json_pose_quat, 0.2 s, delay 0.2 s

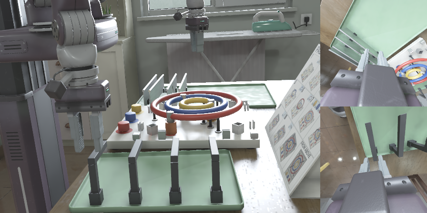R 192 -431 127, 0 -1 -100, 100 2 0, 28. L 402 356 201, 0 0 -100, 48 -88 0, 28. Base. Camera 416 -1059 383, -12 95 -28, 99 10 -7
{"right": {"position": [0.192, -0.431, 0.127], "rotation": [0.002, 0.701, 0.714, -0.003], "gripper": 0.028}, "left": {"position": [0.402, 0.356, 0.201], "rotation": [0.001, -0.969, -0.249, 0.000], "gripper": 0.028}, "base": [0.000, 0.000, 0.000]}

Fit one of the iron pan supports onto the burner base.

{"right": {"position": [0.196, -0.430, 0.106], "rotation": [0.000, 0.697, 0.717, 0.000]}}
